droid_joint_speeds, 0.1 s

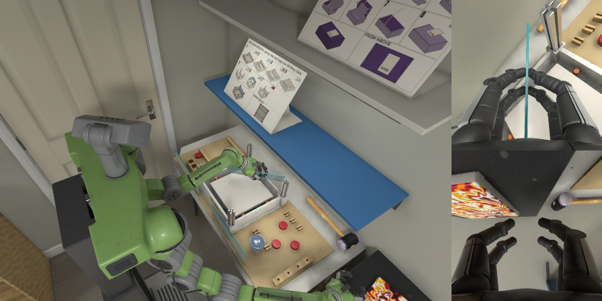R joints 45 11 34 64 64 -77 -115, 639 -535 160, 87 0 -50, 0 100 0, 37, tips 18 -27 146, 18 27 146, -18 27 146, -18 -27 147. L joints -8 -10 65 59 30 -81 68, 676 83 168, 70 -21 -69, -63 -64 -44, 0, tips 18 7 146, 18 -6 146, -18 -6 146, -18 7 146. Torso joints 693. Base. Camera 37 -605 1240, 37 61 -70, 86 -52 0

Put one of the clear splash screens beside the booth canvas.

[-0.02, 0.01, -0.01, -0.01, -0.02, 0.02, 0.00, 0.70, 0.000, 0.000, 0.000, 0.000, 0.000, 0.000, 0.000, 0.000, 0.000, 0.000, 0.000, 0.000, 0.01, 0.03, -0.02, -0.03, 0.01, 0.01, -0.01, 1.00, 0.000, 0.000, 0.000, 0.000, 0.000, 0.000, 0.000, 0.000, 0.000, 0.000, 0.000, 0.000, 0.000, -0.268, 0.005, -0.01]
